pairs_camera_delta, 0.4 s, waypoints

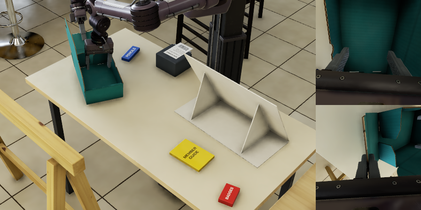R -334 -305 2113, 17 98 13, 26 8 -96, 3. L -250 -167 1966, -11 76 64, -94 12 -31, 80. Base. Camera 1240, 0 -76 -65

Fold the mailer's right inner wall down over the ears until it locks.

R: position x=+0 y=+1 z=+1 rotation rx=-0.3 ry=+0.2 rz=+0.0 grip=+2 | L: position x=+7 y=+64 z=+27 rotation rx=+0.1 ry=+3.5 rz=-4.1 | base forward=+0 left=+0 turn_left=+0.0
